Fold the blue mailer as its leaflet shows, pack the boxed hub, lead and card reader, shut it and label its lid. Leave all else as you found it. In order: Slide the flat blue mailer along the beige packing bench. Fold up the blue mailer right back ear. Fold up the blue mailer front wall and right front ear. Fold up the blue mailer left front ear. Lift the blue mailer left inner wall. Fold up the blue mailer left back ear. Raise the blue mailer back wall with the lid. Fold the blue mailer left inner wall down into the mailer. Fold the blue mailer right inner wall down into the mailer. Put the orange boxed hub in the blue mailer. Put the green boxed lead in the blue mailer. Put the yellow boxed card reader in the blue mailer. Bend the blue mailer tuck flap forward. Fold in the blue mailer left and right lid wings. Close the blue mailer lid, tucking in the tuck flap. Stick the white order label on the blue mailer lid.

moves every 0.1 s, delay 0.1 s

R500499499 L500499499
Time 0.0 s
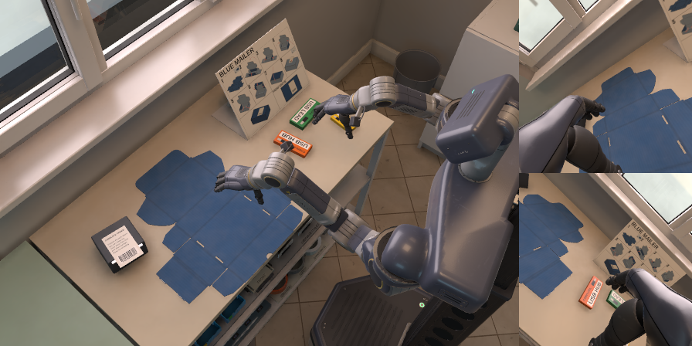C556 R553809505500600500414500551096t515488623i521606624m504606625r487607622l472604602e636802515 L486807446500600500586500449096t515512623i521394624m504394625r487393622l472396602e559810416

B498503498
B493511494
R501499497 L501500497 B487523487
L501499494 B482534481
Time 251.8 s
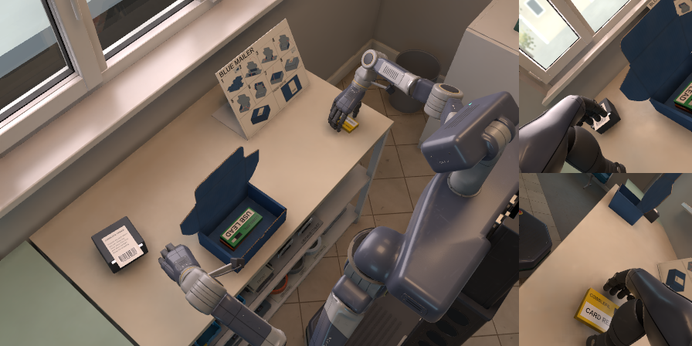C556 R575860553500600499427500432075t515502625i521592626m504592626r487593622l473591609e634790514 L451808388488598517555521419080t515500625i521406626m504406625r487405622l472405607e522808324

Rm499501500
Rt500503500i500497500m500496500r500497500l499496501
Rt500504500i500496500m500495500r500496500l499495501
Ri500496500r500496500l499497500
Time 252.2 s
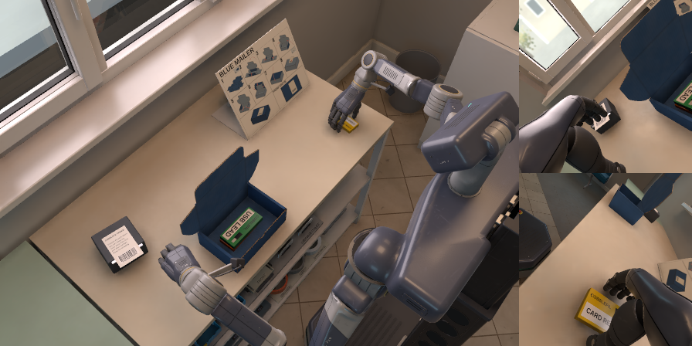C556 R575860553500600500427499432071t515504625i521590626m504589625r487590622l473585610e634791514 L451808388488598517555521419080t515500625i521406626m504406625r487405622l472405607e522808324

Rt500504500i500496500m500495500r500495500l499501499
Rt500504500i500496500m500495500r500495500l499503498
Rt500504500i500496500m500495500r500495500l499503498
Rt500504500i500496500m500495500r500495500l499508498
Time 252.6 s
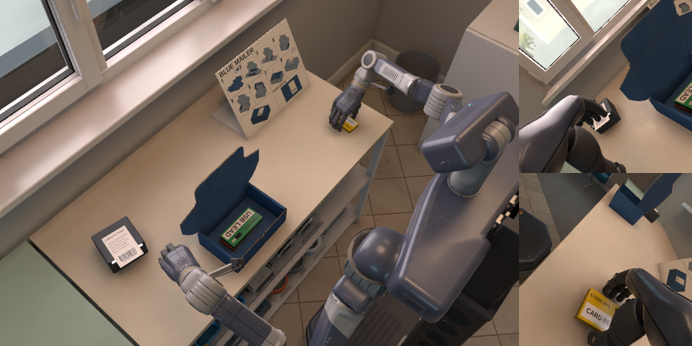C556 R575860553500600500427500432062t515508625i521585626m504584625r487585622l473582611e634791514 L451808388488598517555521419080t515500625i521406626m504406625r487405622l472405607e522808324

Rt500504500i500496500m500495500r500495500
Rt500504500i500495500m500495500r500495500
Rt500504500i500495500m500495500r500495500
Rt500504500i500495500m500495500r500495500
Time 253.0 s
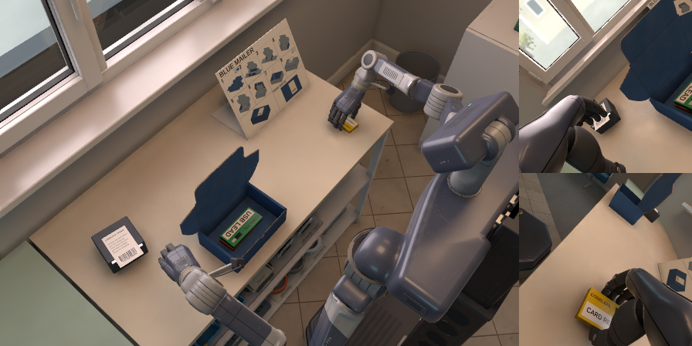C556 R575860553500600500427500432052t515512625i521580626m504578625r487579622l472590609e634791514 L451808388488598517555521419080t515500625i521406626m504406625r487405622l472405607e522808324

Rt500499500i500495500m500495500r500495500
Rt500499500i500494500m500501500r500499500
Ri500494500m500501500
Rt500505500i500498500m500498500r500499500
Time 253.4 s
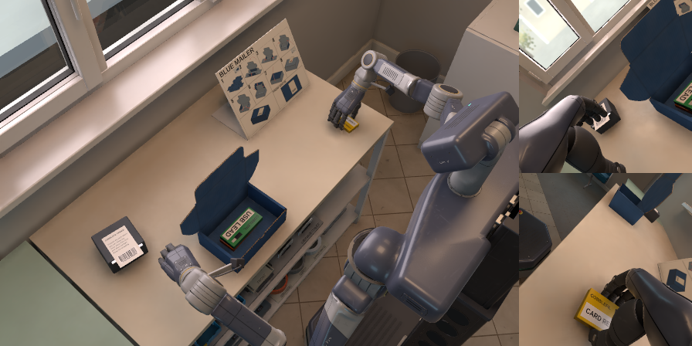C556 R575860553500600500427500432051t515510625i521575626m504576626r487575622l472590609e634791514 L451808388488598517555521419080t515500625i521406626m504406625r487405622l472405607e522808324

Rt501517498i500493498m500494499r500497499
Rt502528495i500487497m500492498r500496499l500499500
Rt502530494i499485496m500492497r500496499
R501498500t502530494i499483496m500490498l500499500
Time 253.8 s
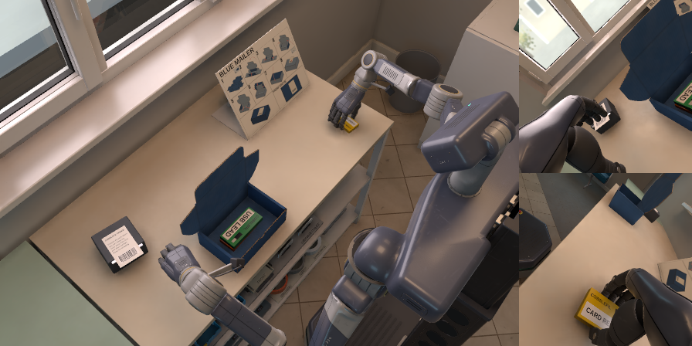C556 R575860553500600500427500432046t515513624i521574625m504574625r487574622l472589609e634791514 L451808388488598517555521419080t515500625i521406626m504406625r487405622l472405607e522808324

R501494500i499482496l500498501
R501486499
R500472499i500483496r501496499
R500460499t501530493l500501500
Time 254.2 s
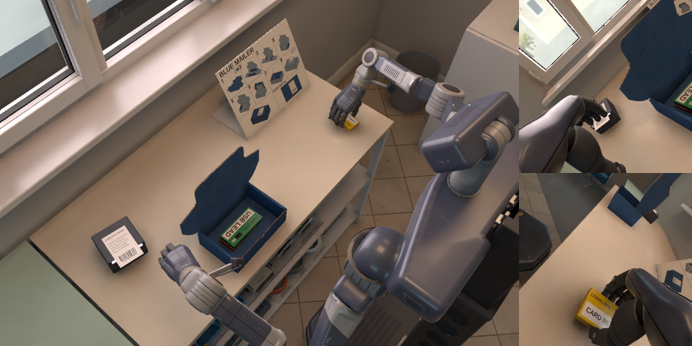C556 R575856553500600500427500432046t516513624i521574625m504574626r487574621l472588610e636790514 L451808388488598517555521419080t515500625i521406626m504406625r487405622l472405607e522808324

R502455500e511481506
R503455502e509479506
R508459506e505480506
R512467509
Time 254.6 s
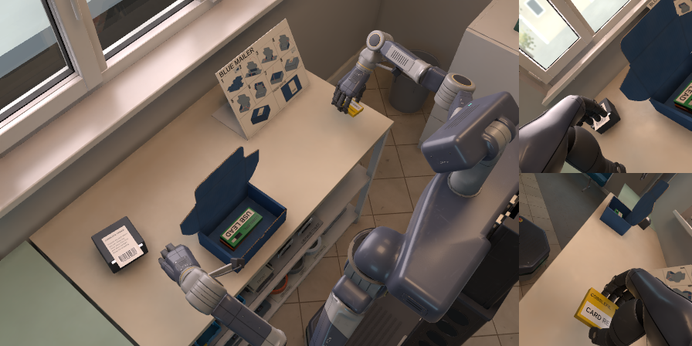C556 R577835554500600500427500432046t516513624i521574625m504574626r488573621l472588610e641781517 L451808388488598517555521419080t515500625i521406626m504406625r487405622l472405607e522808324

R509480507
hold
hold
Rt500530493r500497500
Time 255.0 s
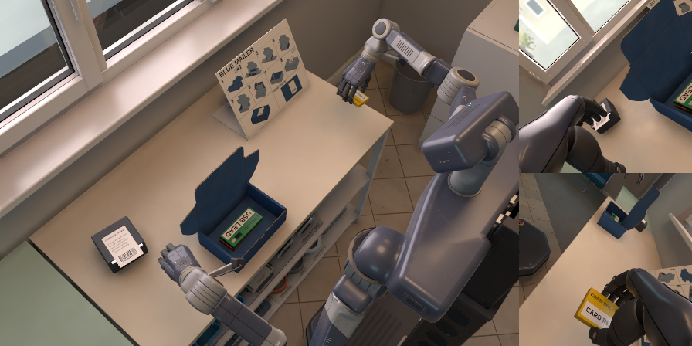C556 R579830556500600500427500432046t516513624i521574625m504574626r488573621l472588610e642778517 L451808388488598517555521419080t515500625i521406626m504406625r487405622l472405607e522808324

hold
hold
hold
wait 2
R489498481500507500500
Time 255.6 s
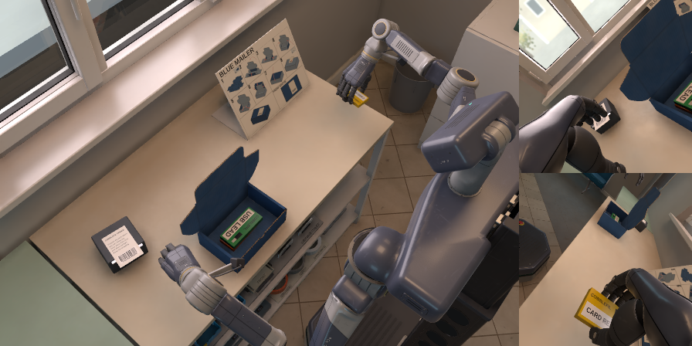C556 R579830556500600500427500432046t515513624i521574625m504574626r487574622l472588610e642778517 L451808388488598517555521419080t515500625i521406626m504406625r487405622l472405607e522808324

R478497462500514500500e527514489
R474495453501517500500e528514487
R474494452500518500500e521513488
R473494452500518501500e515511490
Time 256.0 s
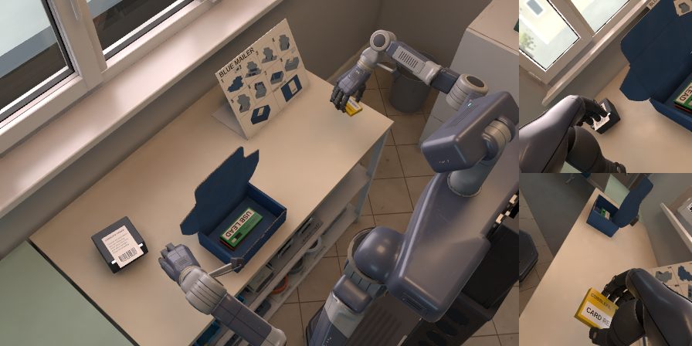C556 R571829544501600500417501445046t515513624i521574625m504574626r487574622l472588610e651783514 L451808388488598517555521419080t515500625i521406626m504406625r487405622l472405607e522808324

R472495453500518501500t499530494m501490497r500496499e510507493
R473495453499518501500e505504496
R473494453499518501500e499501500
R473494453500518500500
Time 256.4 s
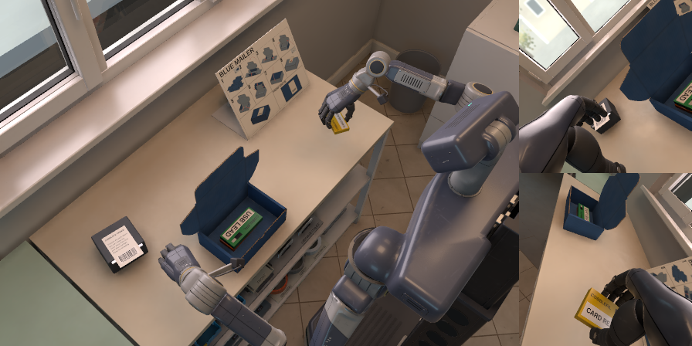C556 R558827520500600500404500473046t514513624i521573625m505574626r487574622l472588610e655786511 L451808388488598517555521419080t515500625i521406626m504406625r487405622l472405607e522808324

R473495453500518500500
R473495453499518501500
R473495453499519501500
R473495454500519500500
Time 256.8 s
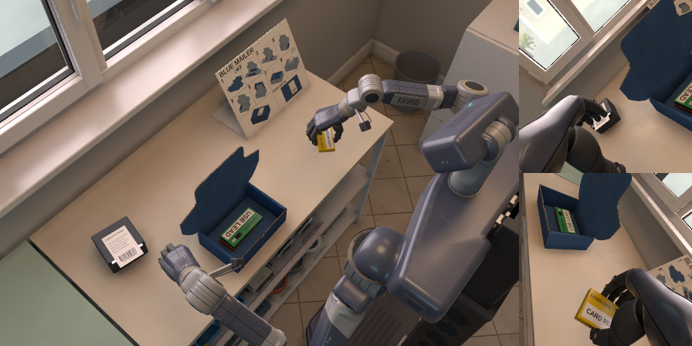C556 R546825500500600500400500499046t514513624i521573625m505574626r487574622l472588610e645786514 L451808388488598517555521419080t515500625i521406626m504406625r487405622l472405607e522808324

R472495455500518500500t502531493e447502508
R469495456500518500500e438502504
R467496458500519500500e430502497
R465496460500519501500e427501489
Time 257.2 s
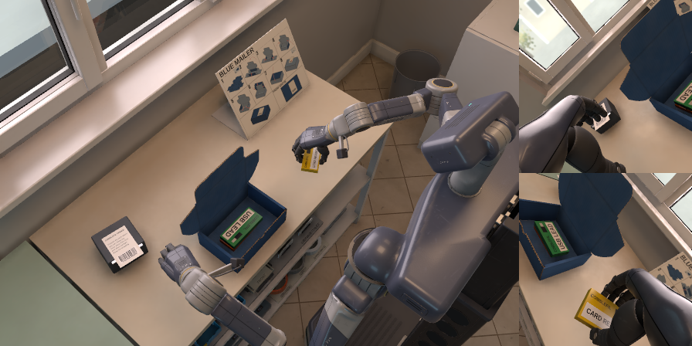C556 R534823483500600500403500523046t514513624i521573625m505574626r487574622l472588610e627787516 L451808388488598517555521419080t515500625i521406626m504406625r487405622l472405607e522808324

R464496461500518501500e428499481
R463496461500518500500e430497474
R464497460500517500500e434495467
R464497460500514501500e441493463
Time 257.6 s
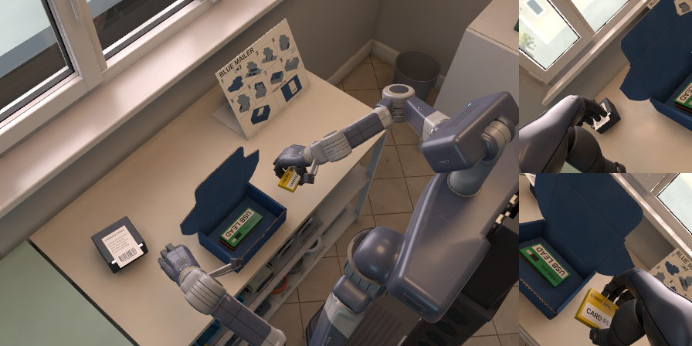C556 R518822465500600500413500549046t514513624i521573625m505574626r487574622l472588610e595786508 L451808388488598517555521419080t515500625i521406626m504406625r487405622l472405607e523808324

R463496461500511501500e449491461
R463497461500506500500e457491460
R464500463e465491461
R465512472e475496466
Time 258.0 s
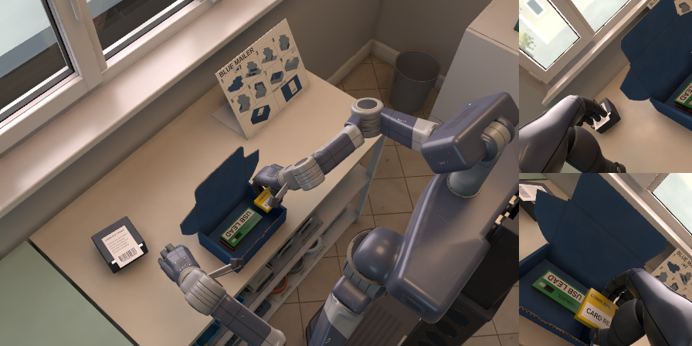C556 R501821448501600500423500563046t514513624i521573625m505574626r487574622l472588610e572783490 L451808388488598517555521419080t515500625i521406626m504406625r487405622l472405607e522808324

R467526483e484504471
R474538496e494512481
R482545507e501515490
R490542510
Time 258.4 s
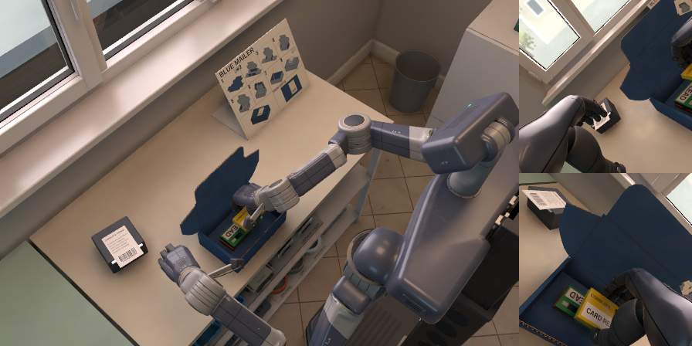C556 R487831439501600500423501563046t514513624i521573625m505574626r487574622l472588610e564784477 L451808388488598517555521419080t515500625i521406626m504406625r487405622l472405607e522808324

R495534507t503530494
R498525504
R500517502
R500512501
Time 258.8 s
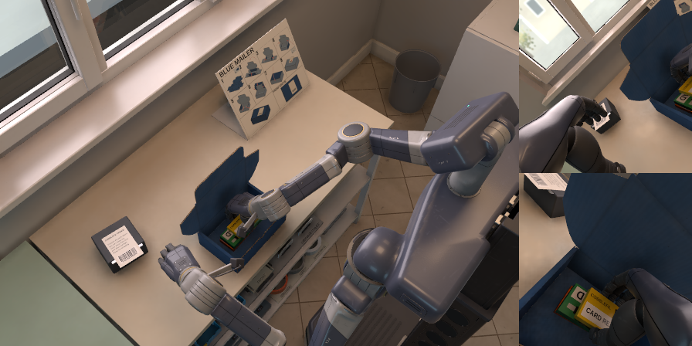C556 R483847442501600500422500563046t516513624i521573625m505573625r487573622l472588610e566790475 L451808388488598517555521419080t515500625i521406626m504406625r487405622l472405607e522808324

R500510502t500525496i499487498m500493498r500497500
R501506501t500510499i500495499m500497499r500499500
Rt500499500i500501500m500501500r500501500
Rt500498500i500502500m500502500r500502500l500502499
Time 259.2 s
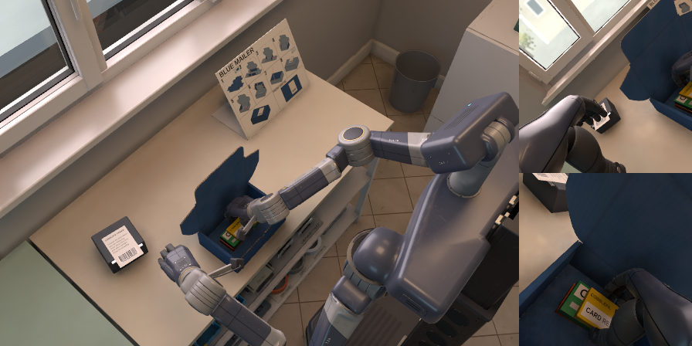C556 R483851443500600500422500563047t516512624i521574625m504574625r487574622l472588610e566791474 L451808388488598517555521419080t515500625i521406626m504406625r487405622l472405607e522808324

Rt500498500i500503500m500503500r500503500l500504499
Rt500497500i500504500m500504500r500505500l500505498
Rt500492500i500512500m500514500r500512500l500508497
Rt500495500m500515500r500511500l500508497
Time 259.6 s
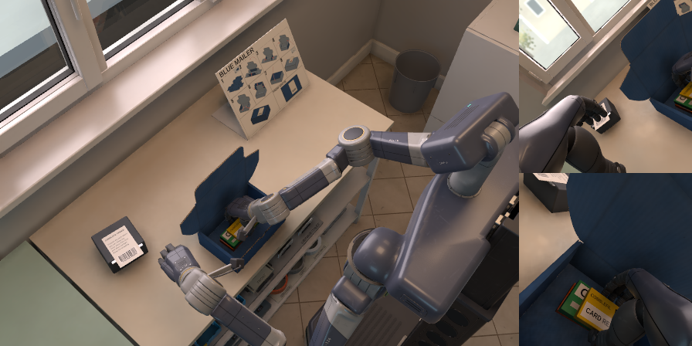C556 R483851443500600500422500563053t516509624i521577625m504576625r487577622l473589609e566791474 L451808388488598517555521419080t515500625i521406626m504406625r487405622l472405607e522808324

Rt499499500m500510500
Rm500501500l500502499
R501496500t500502500m500498500l500498501
R503478499l500496502e497490505
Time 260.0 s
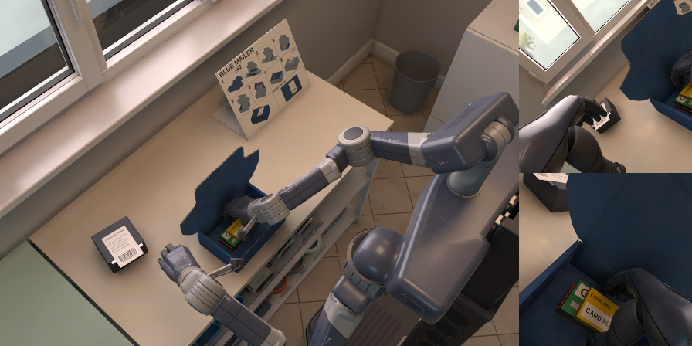C556 R483851443500600500422500563069t515505625i521587626m504590625r487588622l472596606e566791474 L451808388488598517555521419080t515500625i521406626m504406625r487405622l472405607e522808324

R506456497t500501500l500495502e496482509
R510447493l500496502e495480508
R515447489e495481506
R520449490e497482508
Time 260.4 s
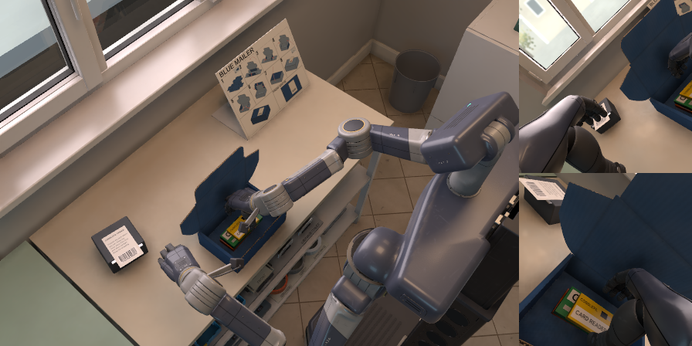C556 R485836441500600500422500563067t515506624i521587625m504588625r487588622l472591609e565785477 L451808388488598517555521419080t515500625i521406626m504406625r487405622l472405607e522808324

R524452496500500500500r500501500e500483511
R528458510501498502500e508487521
R531464524502496504500t500499500i500501500m500501500r500502500l500503499e518492532
R531470535503494505500e527495539
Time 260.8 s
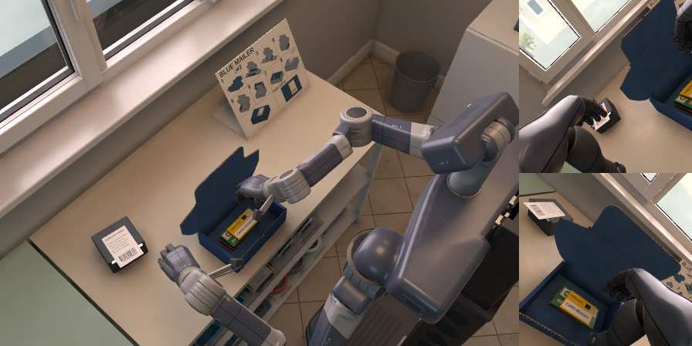C556 R495815440498600501422498562067t515506624i521587625m504588625r487588622l473588609e566779484 L451808388488598517555521419080t515500625i521406626m504406625r487405622l472405607e522808324

R531474540504493507500t500498500i500502500m500502500r500502500l500503499e535497542
R531476542504492508500t500498500i500502500e541499540
R530477541504492508500t500497500i500503500m500502500r500502500l500502499e547499539
R530477541505492508500i500502500e551500534
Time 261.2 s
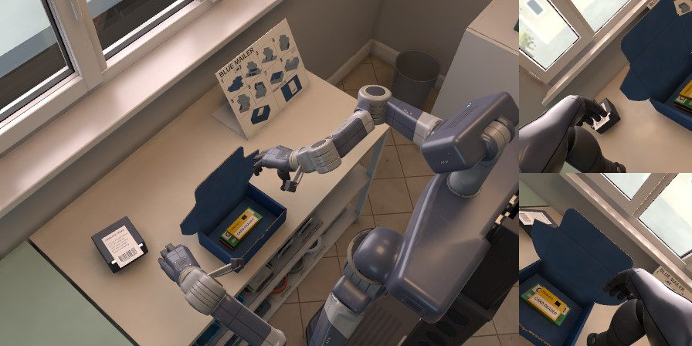C556 R507803457487599506417486553070t515504625i521589626m504590625r487591622l473591608e581777502 L451808388488598517555521419080t515500625i521406626m504406625r487405622l472405607e522808324

R530477541505492508500t500498500i500502500m500502500r500502500l500503499e556501530
R530477541504492508500e562503525
R530477541504492508500t500498500i500502500m500502500r500502500e566505519
R530477541504492508500l499502499e568507511
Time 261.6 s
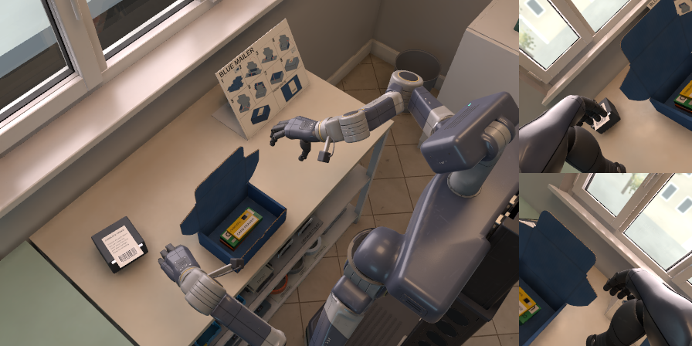C556 R519793475474596510413472541075t515502625i521592626m504592625r487593622l473593608e606778515 L451808388488598517555521419080t515500625i521406626m504406625r487405622l472405607e523808324

R530477541504492508500t500498500i500502500m500502500r500502500e569508504
R528479538504493508500
R524482533504494507500
R514489520502496504500
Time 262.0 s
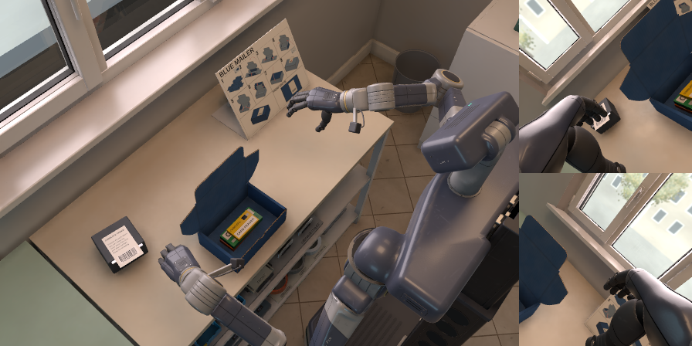C556 R531784493461591512413459529079t515500625i521594626m504594625r487595622l473592608e635781518 L451808388488598517555521419080t515500625i521406626m504406625r487405622l472405607e522808324

R505496507
hold
hold
hold
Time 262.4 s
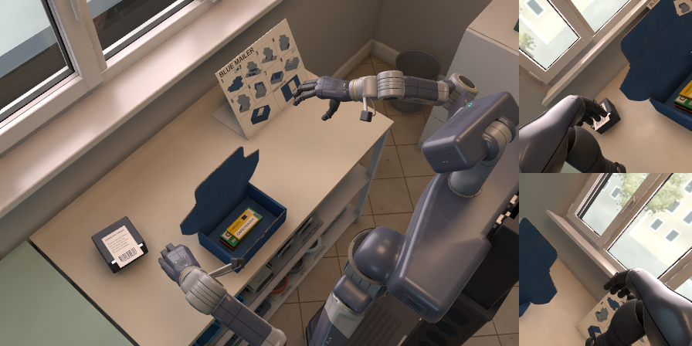C556 R534781498457590512414456525079t515500625i521594626m504594625r487595622l473592608e642783516 L451808388488598517555521419080t515500625i521406626m504406625r487405622l472405607e522808324

B498507501
B494520502
B490534504
R498498493501500500500 B486545506
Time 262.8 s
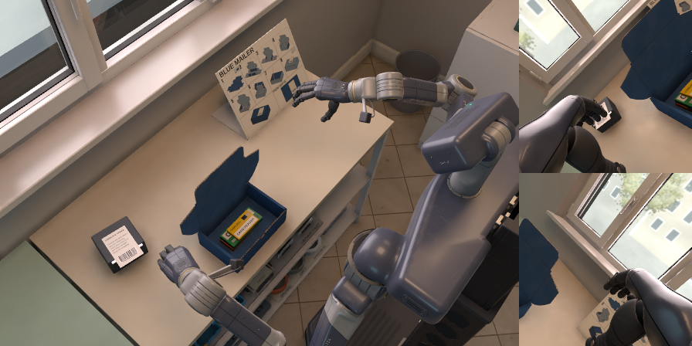C556 R533781496457590511414455525079t515500625i521594626m504594625r487595622l473592608e640783513 L450808386488598516555521419080t515500625i521406626m504406625r487405622l472405607e521808320

B484552507
B484553506
B485550506
B487542505
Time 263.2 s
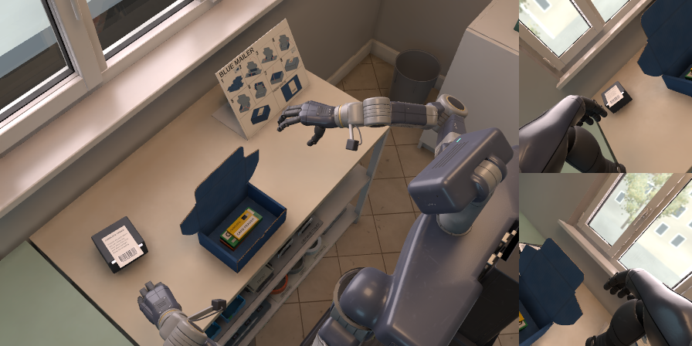C556 R520780469457589511413455523079t515500625i521594626m504594625r487595622l473592608e626783488 L439808357488598517557521420080t515500625i521406626m504406625r487405622l472405607e511808292

B491530504
B495515502
hold
hold
